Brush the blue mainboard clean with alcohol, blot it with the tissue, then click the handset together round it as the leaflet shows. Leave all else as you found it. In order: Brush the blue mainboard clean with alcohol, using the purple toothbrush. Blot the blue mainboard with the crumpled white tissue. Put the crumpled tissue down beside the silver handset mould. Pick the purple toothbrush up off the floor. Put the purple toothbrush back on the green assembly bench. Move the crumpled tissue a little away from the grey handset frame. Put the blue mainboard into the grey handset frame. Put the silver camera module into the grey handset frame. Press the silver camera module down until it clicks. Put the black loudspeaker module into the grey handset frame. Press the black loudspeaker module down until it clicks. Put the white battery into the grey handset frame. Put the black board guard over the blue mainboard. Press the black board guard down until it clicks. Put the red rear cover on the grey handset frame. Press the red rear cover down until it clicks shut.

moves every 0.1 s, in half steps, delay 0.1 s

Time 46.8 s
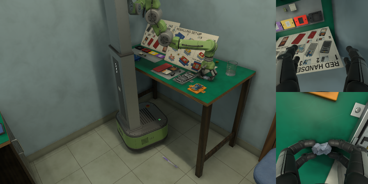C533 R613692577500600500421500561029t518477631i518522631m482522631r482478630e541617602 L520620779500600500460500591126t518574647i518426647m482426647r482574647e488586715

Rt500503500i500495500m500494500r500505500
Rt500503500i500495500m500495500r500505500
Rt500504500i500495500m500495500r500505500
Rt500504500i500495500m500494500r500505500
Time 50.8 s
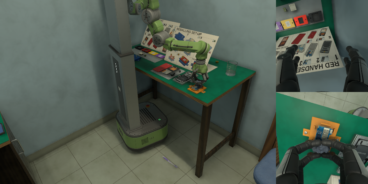C533 R591682549500600500421500561000t518492631i518505632m482504632r482491632e532617599 L520620779500600500460500591126t518574647i518426647m482426647r482574647e489586715

R502524496
R500528497
R499522499
R499512499
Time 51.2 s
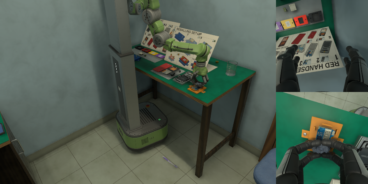C533 R591687549500600500421500561000t518492631i518505632m482504632r482491632e533617599 L520620779500600500460500591126t518574647i518426647m482426647r482574647e489586715

hold
hold
hold
hold
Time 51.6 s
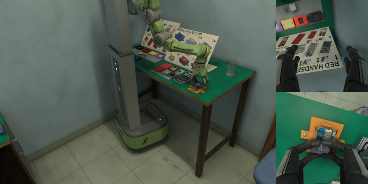C533 R591688548500600500421500561000t518492631i518505632m482504631r482491632e533617599 L520621780500600500460500591126t518574647i518426647m482426647r482574647e489586715

hold
R495494494
R491488490
R488494487
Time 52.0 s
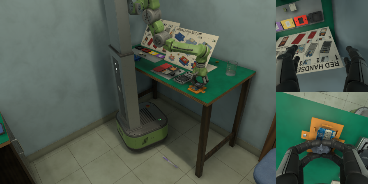C533 R591687548500600500421500561000t518492631i518505632m482504631r482491632e533617599 L520620779500600500460500591126t518574647i518426647m482426647r482574647e489586715

R488506487
R492508491
R497504497
R499502499
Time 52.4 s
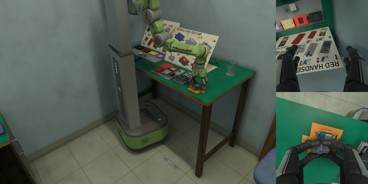C533 R589688546500600500421500561000t518492631i518505632m482504631r482491632e533617598 L520620779500600500460500591126t518574647i518426647m482426647r482574647e489586715

hold
hold
R497498500
R493492498
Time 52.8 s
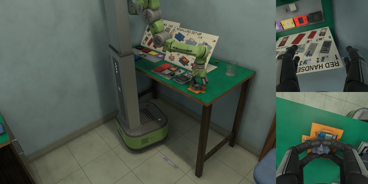C533 R589688546500600500421500561000t518492631i518505632m482504631r482491632e533617598 L520620780500600500459500591126t518574647i518426647m482426647r482574647e489586715

R489488497
R483496493
R482506495
R488508495
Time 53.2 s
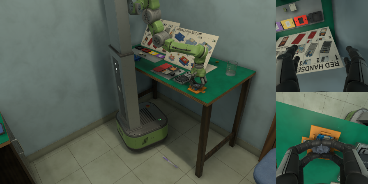C533 R587687545500600500421500561000t518492631i518505632m482504631r482491632e532617599 L520620779500600500460500591126t518574647i518426647m482426647r482574647e489586715

hold
R499502499
hold
hold
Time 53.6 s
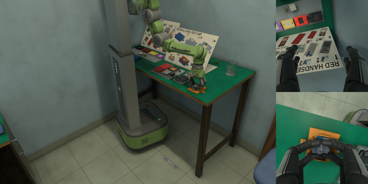C533 R586688544500600500421500561000t518492631i518505632m482504631r482491632e532617599 L520620779500600500460500591126t518574647i518426647m482426647r482574647e489586715

R497498500
R495494497
R492490491
R489494488
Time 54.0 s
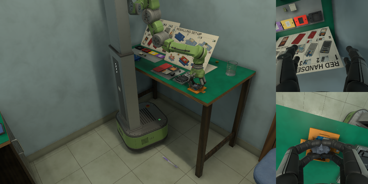C533 R585687544500600500421500561000t518492631i518505632m482504631r482491632e532617599 L520620779500600500460500591126t518574647i518426647m482426647r482574647e489586715

R488502487
R492506491
R496506496
hold
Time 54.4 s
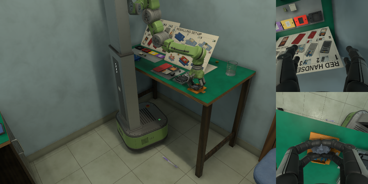C533 R584688542500600500421500561000t518492631i518505632m482504631r482491632e532617598 L520620779500600500460500591126t518574647i518426647m482426647r482574647e489586715

hold
hold
hold
R499494501
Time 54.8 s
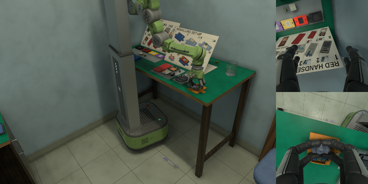C533 R584688542500600500421500561000t518492631i518505632m482504631r482491632e532617598 L520620780500600500460500591126t518574647i518426647m482426647r482574647e489586715

R501486504
R513476518
R525468534
R539472553
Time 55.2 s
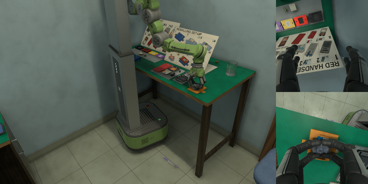C533 R585685543500600500421500561000t518492631i518505632m482504631r482491632e531617599 L520620779500600500460500591126t518574647i518426647m482426647r482574647e489586715

R549482564
R549490561
R538494549
R521496527
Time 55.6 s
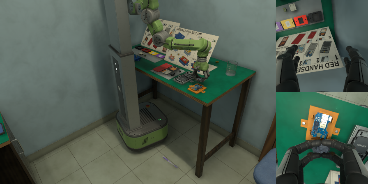C533 R594681555499600499421500561000t518492631i518505632m482504631r482491632e532617601 L520621780500600500460500591126t518574647i518426647m482426647r482574647e489586715

R505498509
hold
hold
hold
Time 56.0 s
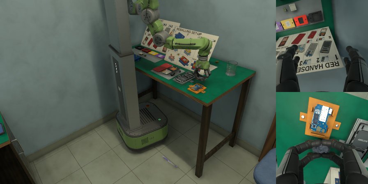C533 R597681559500600500421500561000t518492631i518505632m482504631r482491632e533617601 L520620779500600500460500591126t518574647i518426647m482426647r482574647e489586715

hold
R487504479
R471508456
R457512437501500499500
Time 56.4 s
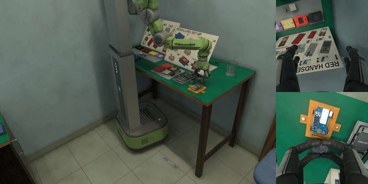C533 R595681556500600500421500561000t518492631i518505632m482504631r482491632e533617601 L520621780500600500460500591126t518574647i518426647m482426647r482574647e489586715

R450516429
R452518431
R459520442
R477518465
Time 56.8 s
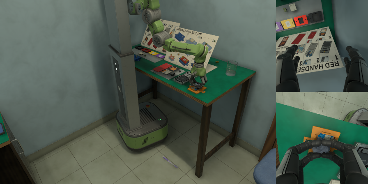C533 R587685544501600501421500561000t518492631i518505632m482504631r482491632e533617598 L520620779500600500459500591126t518574647i518426647m482426647r482574647e489586715

R489518488
hold
hold
R497500500
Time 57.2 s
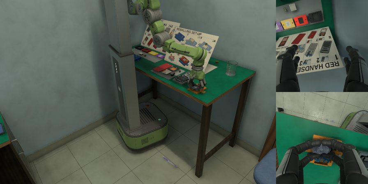C533 R584688539500600501421500561000t518492631i518505632m482504631r482491632e533617596 L520620779500600500459500591126t518574647i518426647m482426647r482574647e489586715

hold
R499496499
R501488504
R509474519
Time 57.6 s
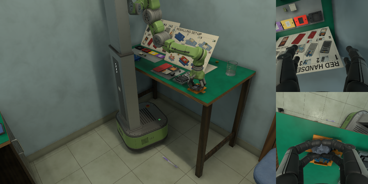C533 R584687539500600500421500561000t518492631i518505632m482504631r482491632e533617596 L520620779500600500460500591126t518574647i518426647m482426647r482574647e489586715

R519466539
R533472559
R546484569
R544492565
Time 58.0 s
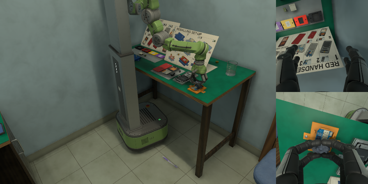C533 R590682549500600500421500561000t518492631i518505632m482504631r482491632e532617599 L520620779500600500459500591126t518574647i518426647m482426647r482574647e489586715

R537494550
R520496528
hold
R500498500
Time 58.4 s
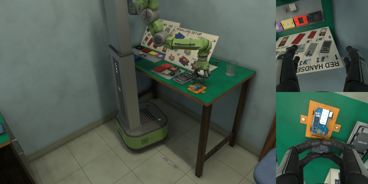C533 R596681557500600500421500561000t518492631i518505632m482504631r482491632e533617601 L520621780500600500460500591126t518574647i518426647m482426647r482574647e489586715

hold
R500500500
R506500510
R517500522
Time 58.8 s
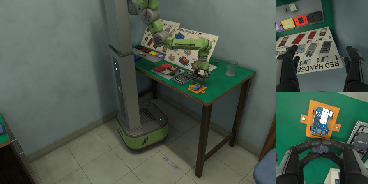C533 R596681557500600500421500561000t518492631i518505632m482504631r482491632e533617601 L520620779500600500459500591126t518574647i518426647m482426647r482574647e489586715

R534502542
R548504559
R554506567
R553510565
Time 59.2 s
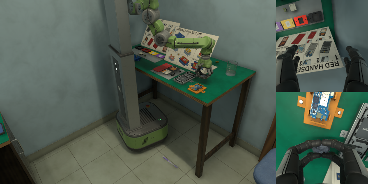C533 R604682567500600500421500561000t518492631i518505632m482504631r482491632e535617602 L520620779500600500459500591126t518574647i518426647m482426647r482574647e489586715

R541518552
R528524534
R512530516
R501530504
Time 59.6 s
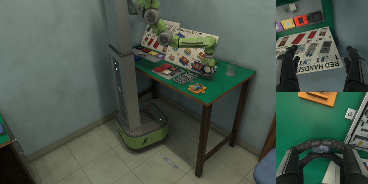C533 R612685577500600500421500561000t518492631i518505632m482504631r482491632e540616602 L520621780500600500460500591126t518574647i518426647m482426647r482574647e489586715

R497524500
R499516499
hold
hold
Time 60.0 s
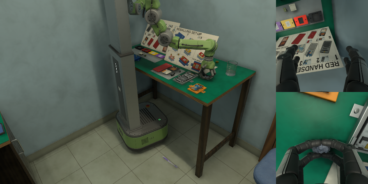C533 R613691577500600500421500561000t518492631i518505632m482504631r482491632e541617602 L520620779500600500459500591126t518574647i518426647m482426647r482574647e488586715

hold
hold
hold
R497500500
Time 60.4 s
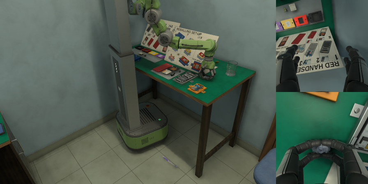C533 R613691577500600500421500561000t518492631i518505632m482504631r482491632e541617602 L520620780500600500460500591126t518574647i518426647m482426647r482574647e488586715

hold
hold
hold
Rt500504496i500492494m500492494r500509494
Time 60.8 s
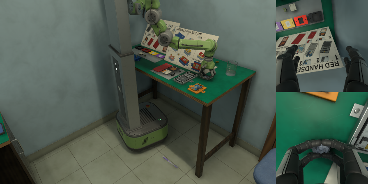C533 R613691577500600500421500561000t518492631i518505632m482504631r482491632e541617602 L520620779500600500460500591126t518574647i518426647m482426647r482574647e488586715

Rt500495498i500504497m500505498r500498497
Rt500484501i500517499m500518500r500486499
Rt500481501i500522500m500523500r500482500
Ri500522500r500482500
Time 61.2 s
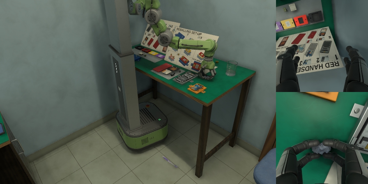C533 R613691577500600500421500561006t518487630i518509630m482509630r482488630e541617602 L520620779500600500460500591126t518574647i518426647m482426647r482574647e488586715

Ri500516500
Ri500506500r500496500
Rt500500499i500499500r500500501
Rr500501500
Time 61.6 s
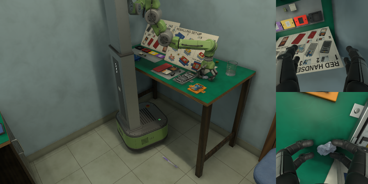C533 R613691577500600500421500561043t518472631i518531630m482527631r482471630e541617602 L520620779500600500460500591126t518574647i518426647m482426647r482574647e488586715

Ri500497500
hold
hold
hold
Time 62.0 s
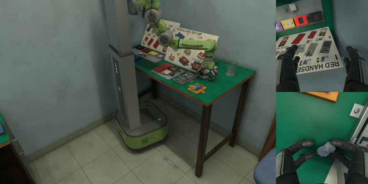C533 R613691577500600500421500561039t518473630i518528630m482528631r482472630e541617602 L520620779500600500460500591126t518574647i518426647m482426647r482574647e488586715

hold
hold
hold
R497498500
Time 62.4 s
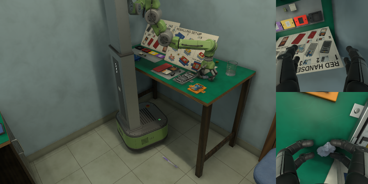C533 R613691577500600500421500561039t518473630i518528630m482528631r482472630e541617602 L520620779500600500460500591126t518574647i518426647m482426647r482574647e488586715

R497494500
R499488499
R499478499
R500470500
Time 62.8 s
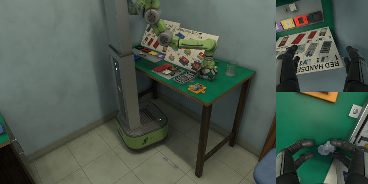C533 R613690577500600500421500561039t518473630i518528630m482528631r482472630e540617602 L520620779500600500460500591126t518574647i518426647m482426647r482574647e488586715

R500466500
R497468500
R497476500
R499486499
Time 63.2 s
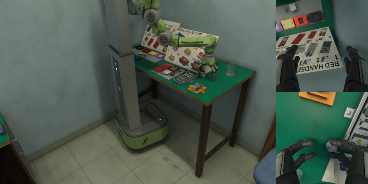C533 R612683577500600500421500561039t518473630i518528630m482528631r482472630e540616603 L520620779500600500460500591126t518574647i518426647m482426647r482574647e488586715

hold
hold
hold
R497494500m500499499
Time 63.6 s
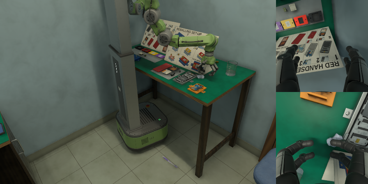C533 R613682577500600500421500561039t518473630i518528630m482528631r482472630e540616602 L520620779500600500460500591126t518574647i518426647m482426647r482574647e488586715

R497472500t500504500i500495500m500495499r500505500
R499448499m500495500
R500434500t500504500i500495500m500495500r500505500e504496499
R499438501i500495500m500496500r500505500e507496499
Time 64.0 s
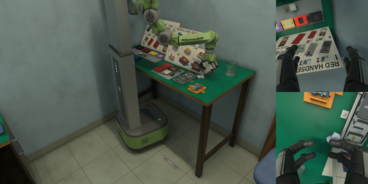C533 R613677577501600500421500561033t518476630i518525630m482525630r482475630e540616603 L520620779500600500460500591126t518574647i518426647m482426647r482574647e488586715

R499460501t500502500i500497500m500497500e506496498
Rt500502500e504498499
Rt500499500i500499500
Rt500501499i500495498m500495498r500505498
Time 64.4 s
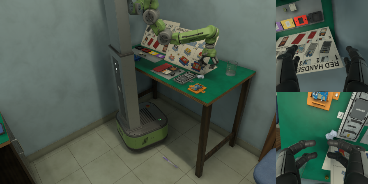C533 R613668577500600500421500561026t518478630i518520630m482521630r482480630e540615602 L520621780500600500460500591126t518574647i518426647m482426647r482574647e489586715

Rt500499500i500499500m500499500r500501500
Rt500503499i500496499m500496499r500504499 B496499502
Rt500502501i500502501m500502501r500498501 B489497504
B481493507
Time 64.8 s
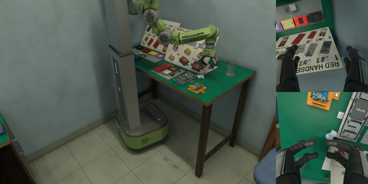C533 R613668577500600500420500561023t518479630i518517630m482518630r482483630e540615602 L519621779500600500459500591126t518574647i518426647m482426647r482574647e488586715

Rr500497501 B474490509
B466487512
B459485514
B453482516
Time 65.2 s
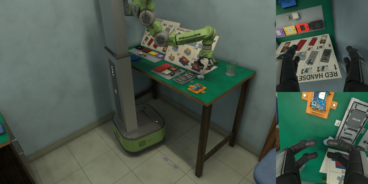C533 R607668573500600500419500559024t518480631i518519630m482520630r482480630e533615596 L508621773500600500457500590126t518574647i518426647m482426647r482574647e478586707

B448479519
B443477521
B439476522
B436475522
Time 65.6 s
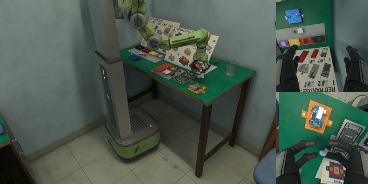C533 R592668562500600500416500554024t518480631i518520630m482520630r482480630e520615582 L482621755500600500452500587126t518574647i518426647m482426647r482574647e459586690

B434474523
B432473525
B431473525
B432473525
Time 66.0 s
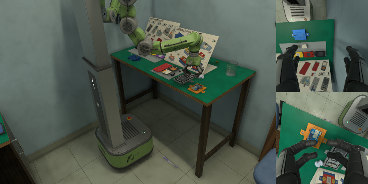C533 R577668548500600500412500548024t518480631i518520630m482520630r482480630e504615563 L453621733500600500446500584126t518574647i518426647m482426647r482574647e436586667

B432474524
B434474523
B438476522
B442477521
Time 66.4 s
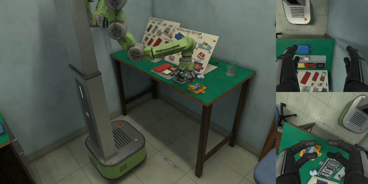C533 R563668532500600500409500542024t518480631i518520630m482520630r482480630e489615543 L427620708501600500440500580126t518574647i518426647m482426647r482574647e414586642

B446479519
B451481517
B457484516
B464486513
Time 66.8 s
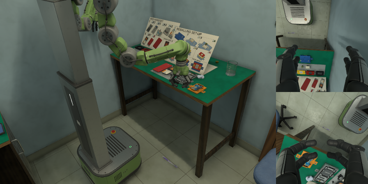C533 R553668520500600501407500537024t518480631i518520630m482520630r482480630e477615526 L407620688501600500436500577126t518574647i518426647m482426647r482574647e397586620

B471489510
B479492507
B486495505
hold
